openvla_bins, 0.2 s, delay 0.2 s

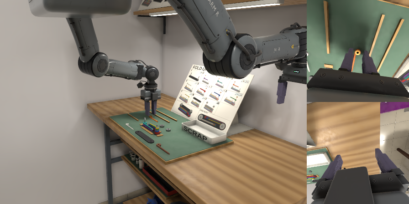R 465 6 813, 0 96 28, 51 24 -83, 94. L -14 55 1301, -1 96 28, 86 -14 50, 27. Base. Camera 452, 0 -96 -28

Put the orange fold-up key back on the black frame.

128 128 128 128 128 128 255 128 131 129 128 128 128 74 128 128 128
